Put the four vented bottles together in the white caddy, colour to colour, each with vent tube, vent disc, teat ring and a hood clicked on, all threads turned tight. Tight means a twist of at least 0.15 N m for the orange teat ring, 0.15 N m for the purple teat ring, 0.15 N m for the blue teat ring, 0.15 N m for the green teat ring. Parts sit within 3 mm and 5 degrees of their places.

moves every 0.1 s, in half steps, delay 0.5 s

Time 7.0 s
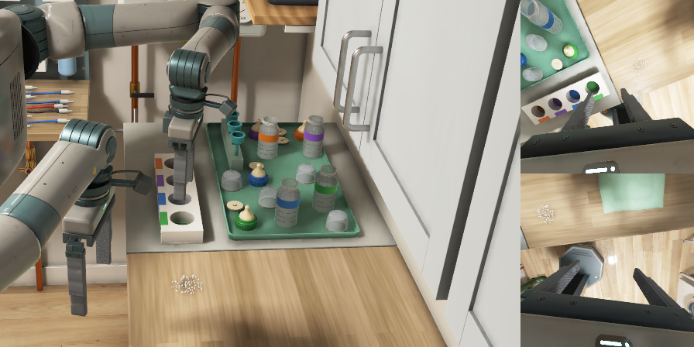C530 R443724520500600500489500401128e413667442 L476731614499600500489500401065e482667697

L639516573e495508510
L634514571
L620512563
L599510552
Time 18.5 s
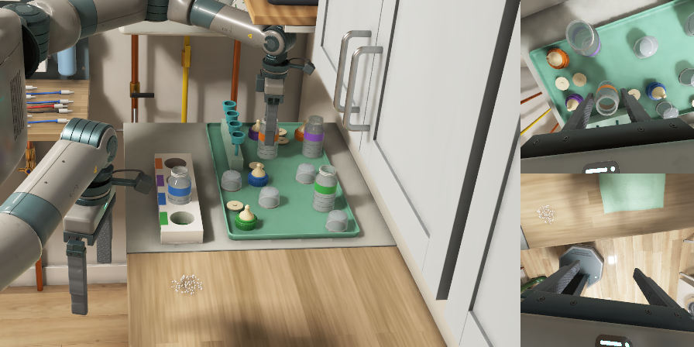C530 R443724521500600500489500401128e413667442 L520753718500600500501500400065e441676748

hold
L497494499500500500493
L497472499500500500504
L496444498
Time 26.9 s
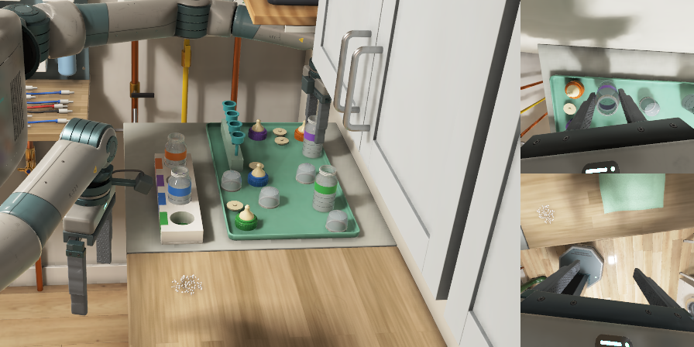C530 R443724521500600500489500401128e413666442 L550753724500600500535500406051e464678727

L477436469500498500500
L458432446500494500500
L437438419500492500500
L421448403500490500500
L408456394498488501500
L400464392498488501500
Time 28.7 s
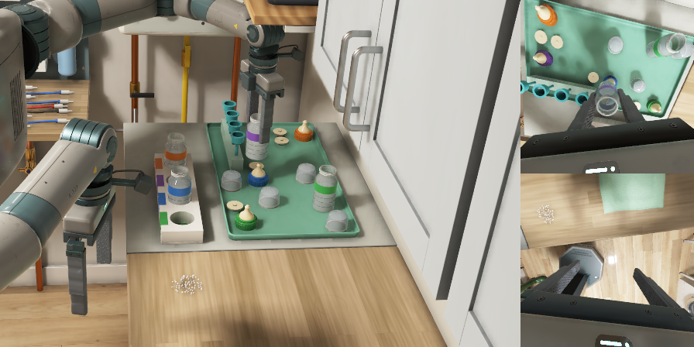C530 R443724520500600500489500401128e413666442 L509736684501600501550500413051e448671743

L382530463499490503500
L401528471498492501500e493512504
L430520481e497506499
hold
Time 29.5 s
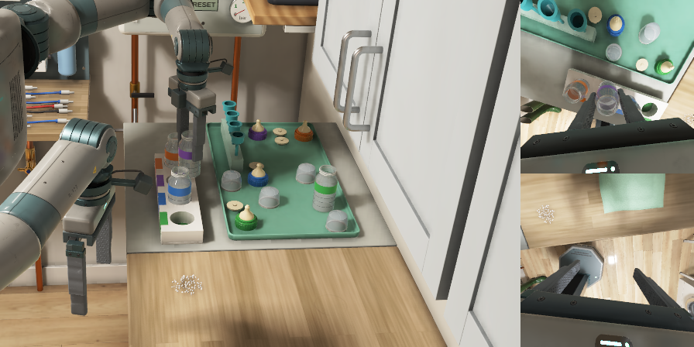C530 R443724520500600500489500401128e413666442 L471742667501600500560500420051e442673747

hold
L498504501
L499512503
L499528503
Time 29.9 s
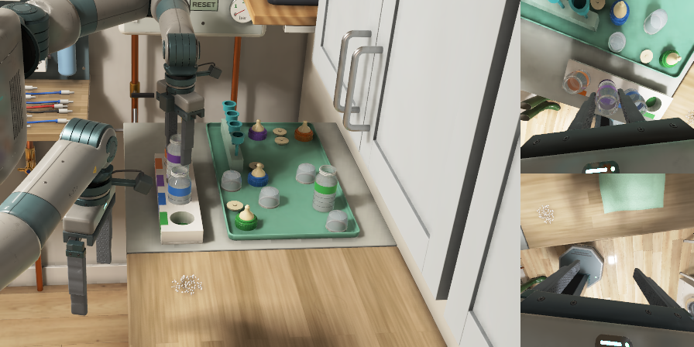C530 R443724520500600500489500401128e413666442 L466743666500600500561500421051e442674747

L498540501
L497548502
L497546499
L497532499
L497518499
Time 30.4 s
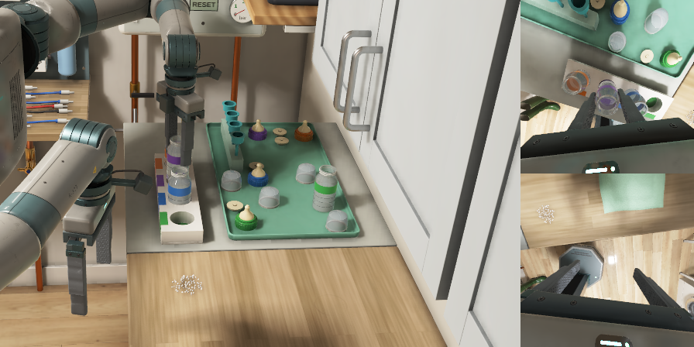C530 R443724520500600500489500401128e413666442 L466745666500600500561500421051e442674748

hold
hold
hold
hold
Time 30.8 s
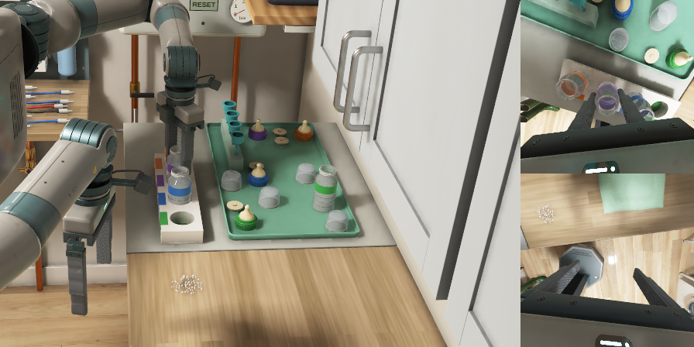C530 R443724520500600500489500401128e413666442 L466752666500600500561500421051e442677748

hold
L498498501501500502514
hold
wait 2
L497484499
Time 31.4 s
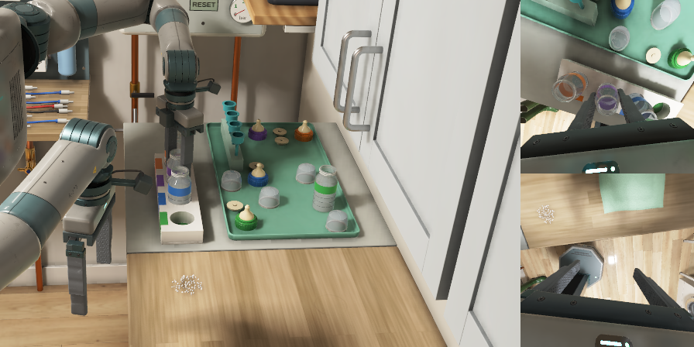C530 R443724520500600500489500401128e413666442 L466753666501600500561500421051e442678747

L497460499
L502432499
L509410499
L531406498e516456492
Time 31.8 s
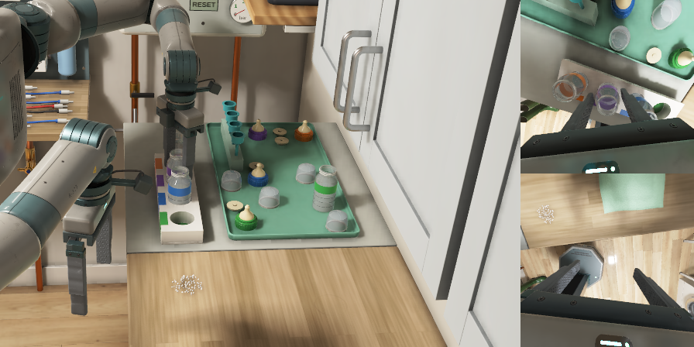C530 R443724520500600500489500401128e413666442 L466753667500600500561500421065e442678747

L562414495e528460481
L595434492e543466470
L622452490
L640470488
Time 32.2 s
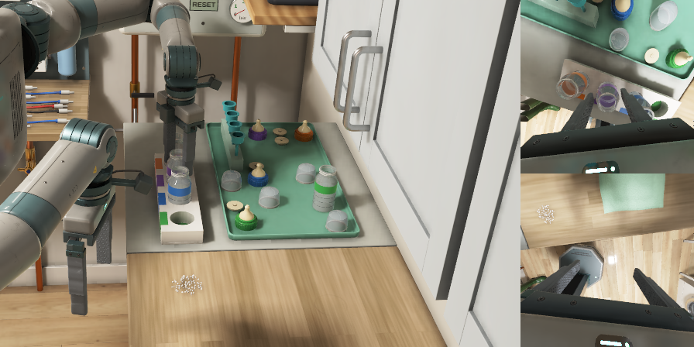C530 R443724520500600500489500401128e413666442 L466749667500600500561500421065e442677747

L647484489
L652494488
L653502490
L653508490e567500432
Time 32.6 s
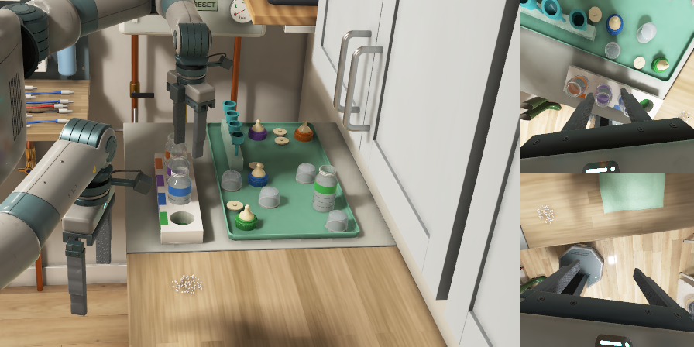C530 R443724520500600500489500401128e413666442 L474736666500600500561500421065e445670746

L653512490
L653514490
L653516490
L648516490
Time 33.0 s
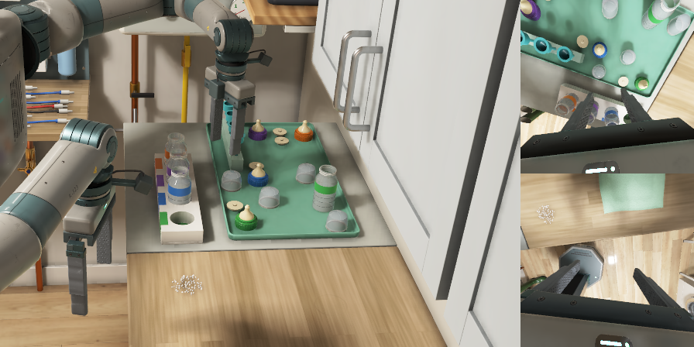C530 R443724520500600500489500401128e413667442 L499732664498600500561501421065e457669735

L646518491
L633516492
L617514493
L587510494
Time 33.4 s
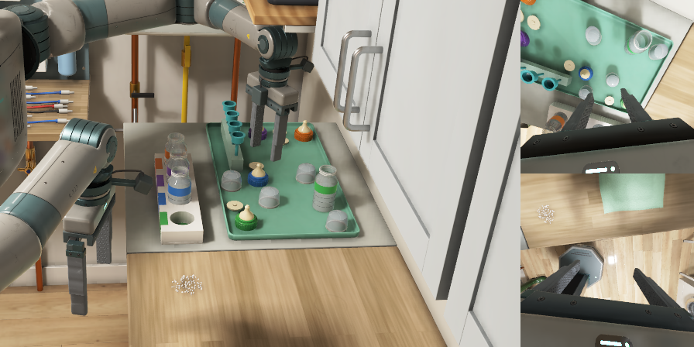C530 R443724520500600500489500401128e413667442 L519734662498600500561501421065e465669727

L553506499
hold
hold
L501500502
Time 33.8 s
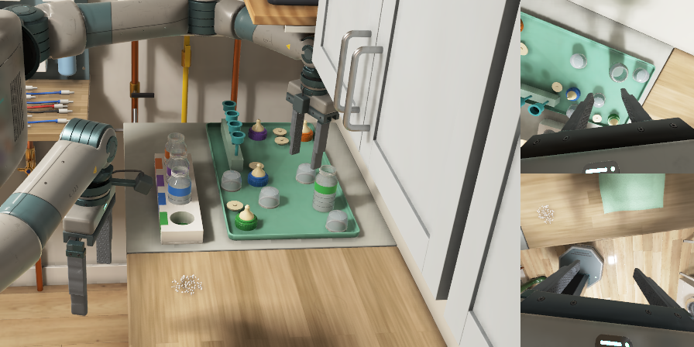C530 R443724520500600500489500401128e413667442 L544737661498600500561501421065e477671709

hold
hold
L498534501
L498566501499498498500
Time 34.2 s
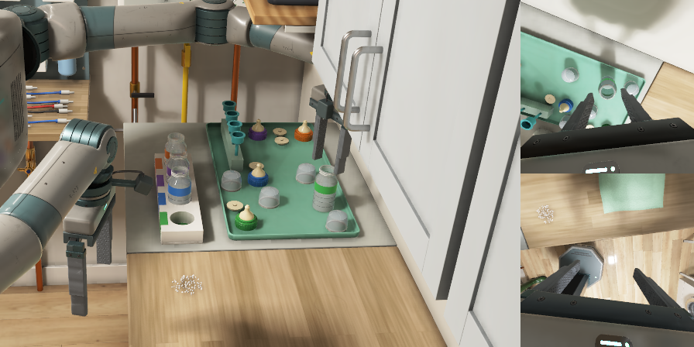C530 R443724520500600500489500401128e413667442 L553738660499600500561501421065e480671704

L498590501
L498590501
L498564501
hold
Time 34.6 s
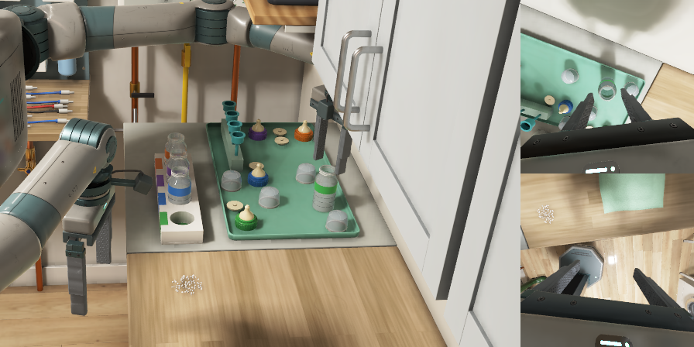C530 R443724520500600500489500401128e413667442 L553738660500600500561501421065e480672703

L497512499
hold
hold
hold
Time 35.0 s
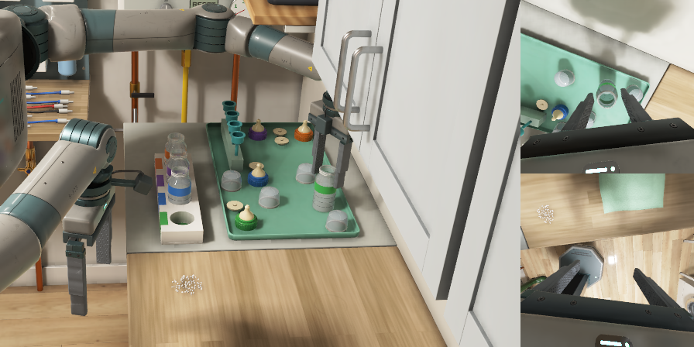C530 R443724520500600500489500401128e413667442 L553750660500600500562500422065e479678703

hold
hold
L497498502
hold
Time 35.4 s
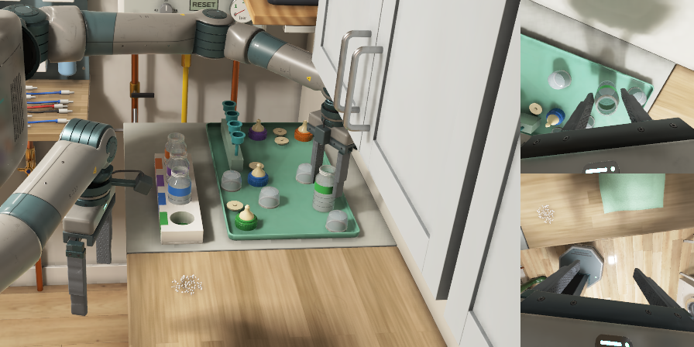C530 R443724520500600500489500401128e413667442 L553753660500600500562500422065e479679703

L498498504
hold
hold
hold
L497498499500500500480
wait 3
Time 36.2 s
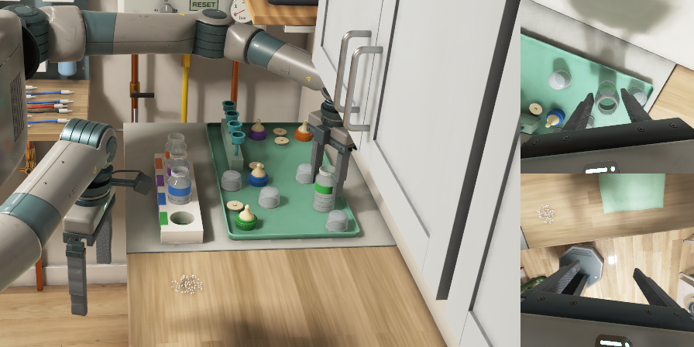C530 R443724520500600500489500401128e413667442 L553754660500600500562500422065e479679703

L496494500
L486476497500500500493
L472454491500502500504
L444438480
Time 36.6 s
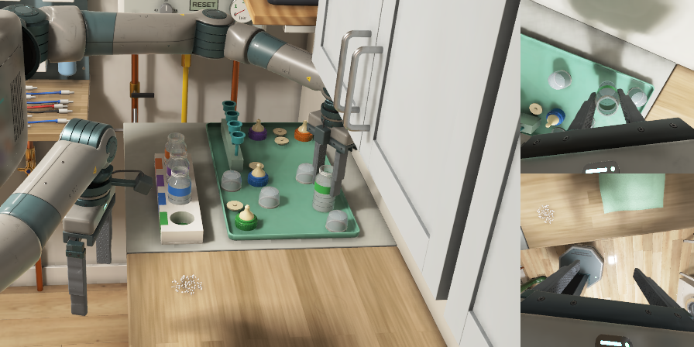C530 R443724520500600500489500401128e413667442 L553754660500600500562500422050e479679703

L415434467
L390440456e477468547
L374448450
L363458447
L359464444
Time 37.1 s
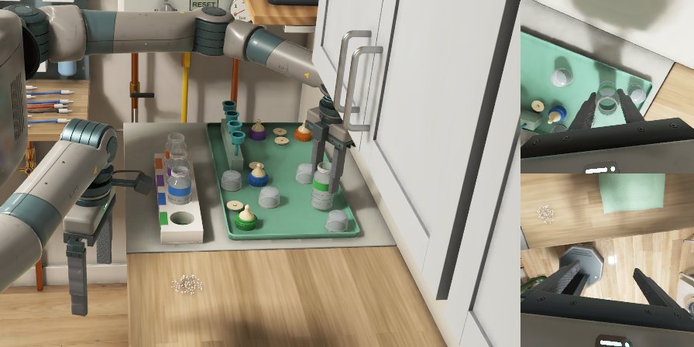C530 R443724520500600500489500401128e413667442 L551750659500600500562500421050e479678705

L356474442
L354480443
L353488441
L353494441e499496503
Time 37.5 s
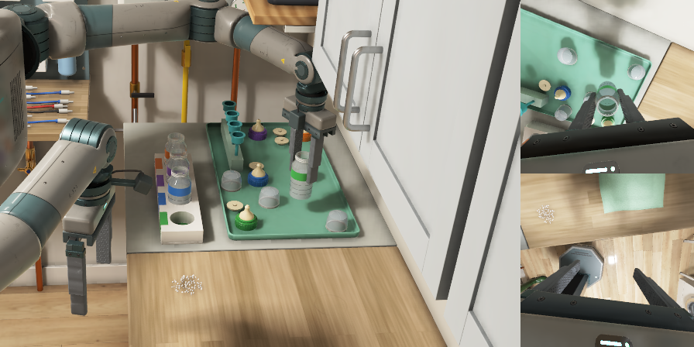C530 R443724520500600500489500401128e413666442 L536741653501600500561499421050e475673712

L353502441
L354510443
L358518443
L366526448
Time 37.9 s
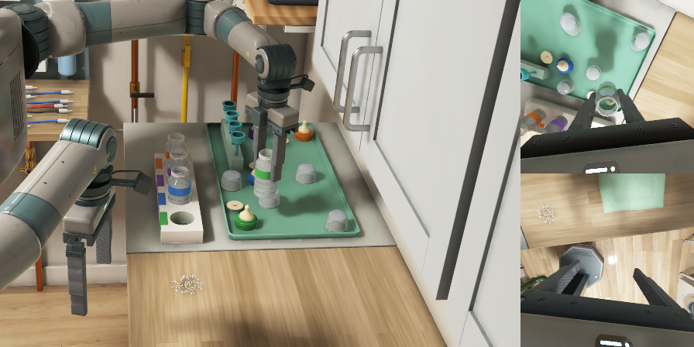C530 R443724520500600500489500401128e413666442 L515737644501600500561499421050e472671718

L382532452
L402532461
L433524475
hold
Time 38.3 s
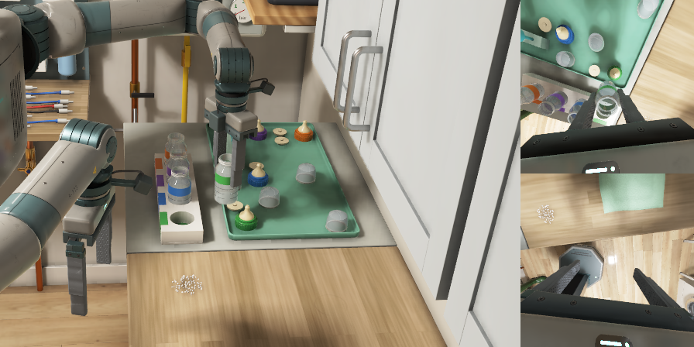C530 R443724520500600500489500401128e413667442 L493738635501600500561500421050e472671718

hold
hold
L496500500
hold
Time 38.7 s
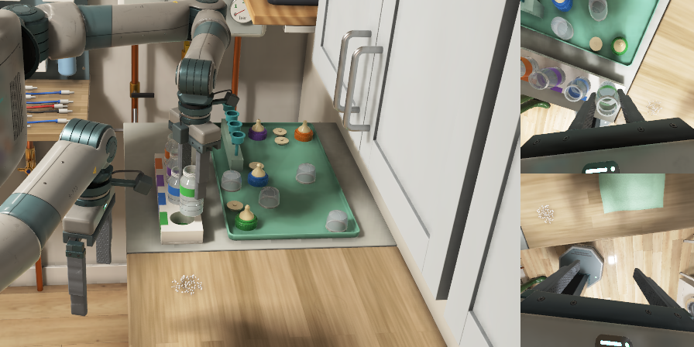C530 R443724520500600500489500401128e413666442 L476742628501600500561500421050e474674713

L496502500
L497520502
L497540502e498522501
L497554502e497532499
L498554504e497528499
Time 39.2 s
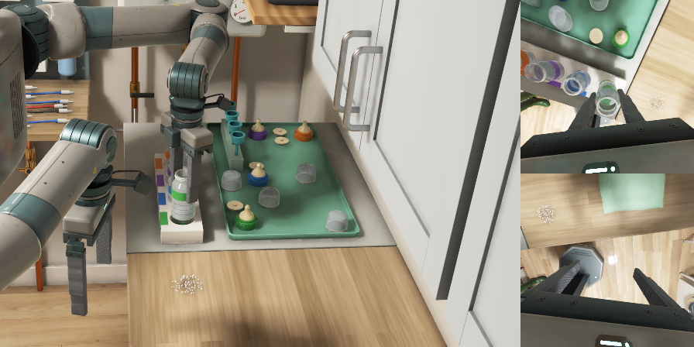C530 R443724520500600500489500401128e413667442 L473744627500600500561500421050e475676712

L497538502
hold
hold
hold
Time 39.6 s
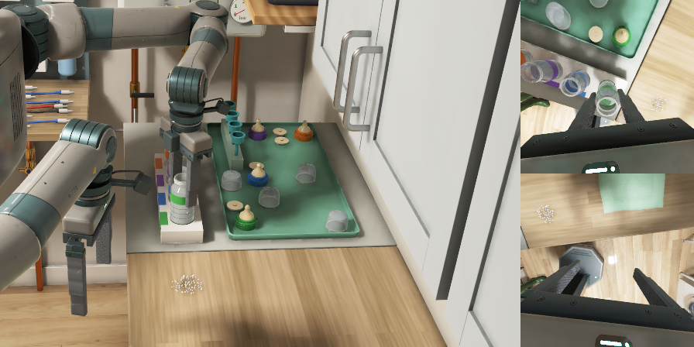C530 R443724520500600500489500401128e413666442 L473747627500600500561500421050e475677712

L498500501
hold
hold
hold
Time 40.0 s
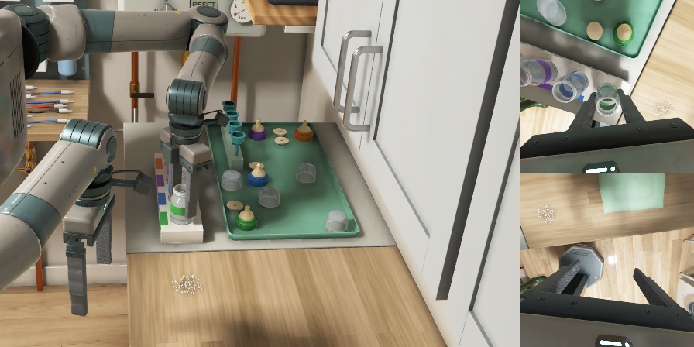C530 R443724520500600500489500401128e413667442 L473753627500600500561500421050e475681712

L498498501500498500511
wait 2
L498498501500500500500
L498484501
L498456501
L499426503
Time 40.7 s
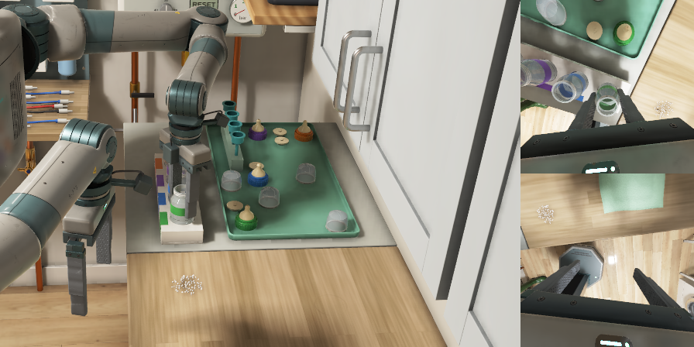C530 R443724520500600500489500401128e413667442 L473753627500600500562500421061e475681712

L499404505
L504404523500496500500
L516420554500492500500
L530446589500488500500
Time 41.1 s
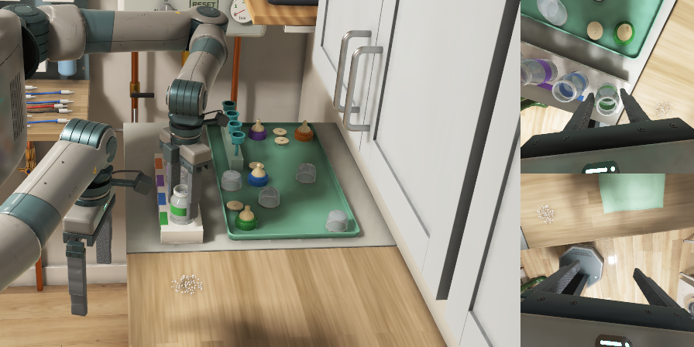C530 R443724520500600500489500401128e413667442 L473752627500600500562500421061e475681712

L542468620500484500500e425482604
L549484641500482500500e409490613
L553496650500480500500e400496614
L552504653500480500500
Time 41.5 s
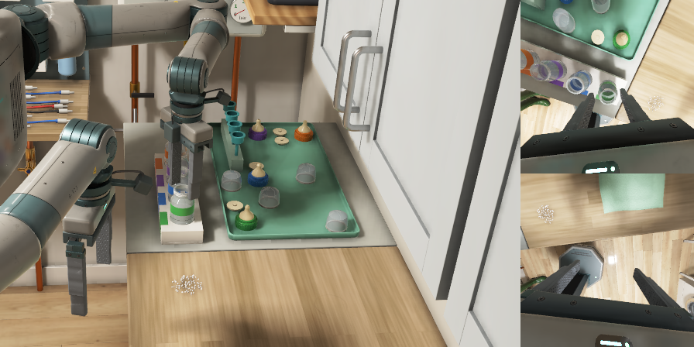C530 R443724520500600500489500401128e413667442 L473739628500600500562500422061e475674712

L552508653500480500500
L553510655502480499500
L555512654502480499500
L554514652502480499500
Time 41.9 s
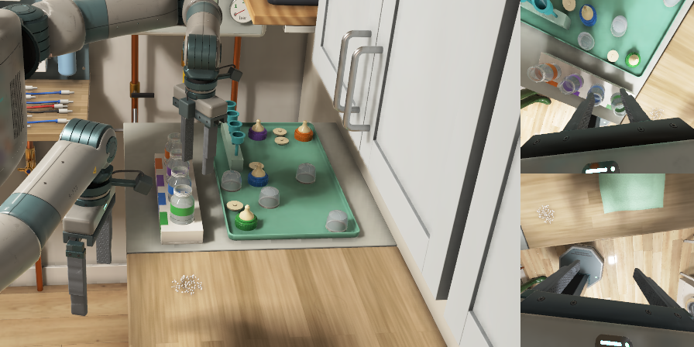C530 R443724520500600500489500401128e413666442 L481734648500600500569500428061e461670731

L552516649502480499500
L547518637502482499500e443500537
L543516621502484499500
L531512591502488499500
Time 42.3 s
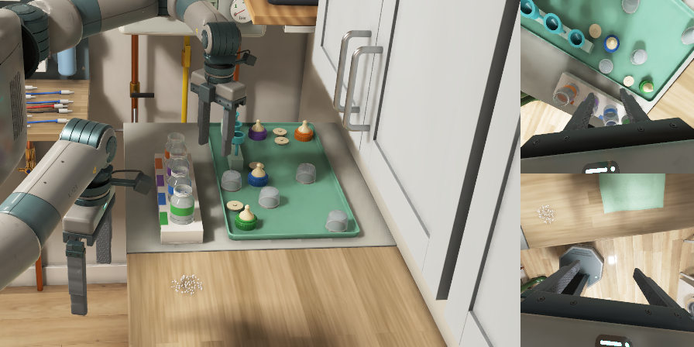C530 R443724520500600500489500401128e413666442 L488735669500600499576500435061e449671742

L520506556
L507502526502496499500
hold
hold
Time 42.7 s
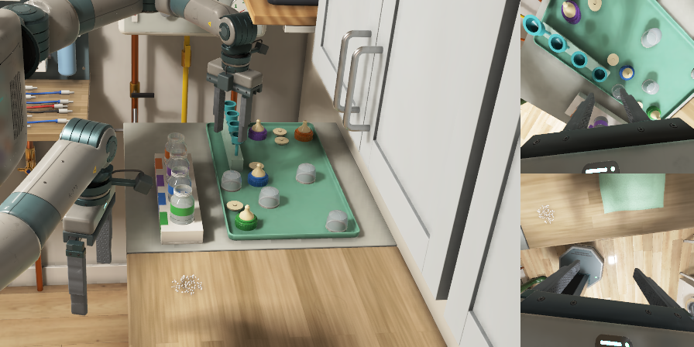C530 R443724521500600500489500401128e413666442 L496738691499600499582500443061e437672751

hold
hold
hold
L499514498502500499488
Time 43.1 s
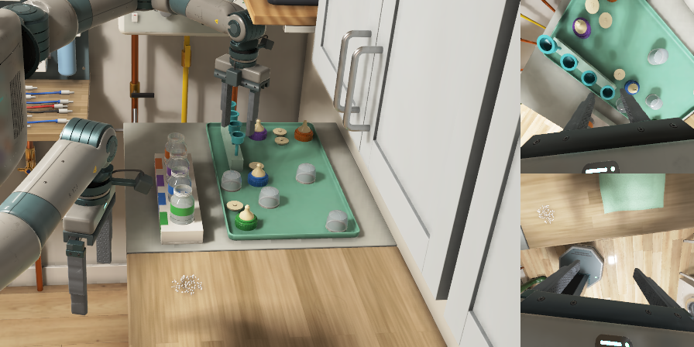C530 R443724521500600500489500401128e413666442 L500740700500600499584500446061e433672753

L501528497
L501528497
L501518497
hold
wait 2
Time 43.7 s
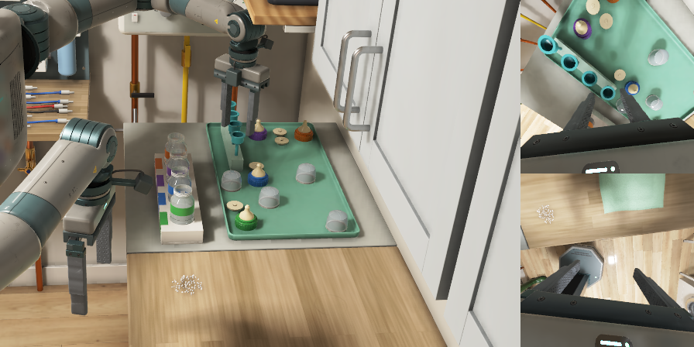C530 R443724521500600500489500401128e413666442 L500740700500600500584500446059e433672753

hold
hold
hold
L497498499500500500483
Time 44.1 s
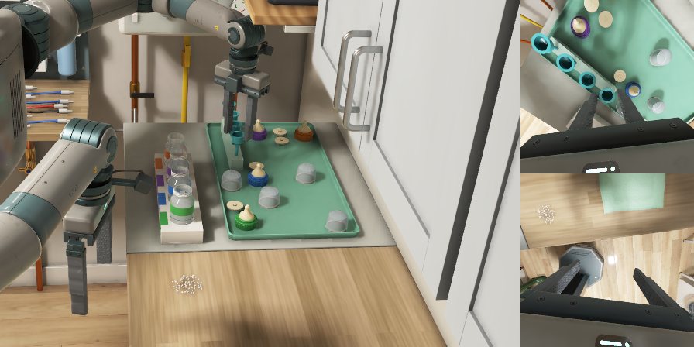C530 R443724521500600500489500401128e413666442 L500744700500600501584500446049e433673753

hold
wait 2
L497484499500500500496
L497458499
L497432495
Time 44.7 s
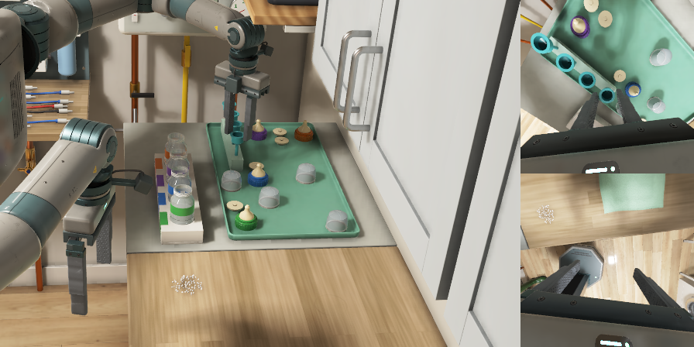C530 R443724521500600500489500401128e413666442 L500744700500600501584500446036e433673753

L492414486
L479408466
L463410438
L446418411500500500500
L435428392e538470477
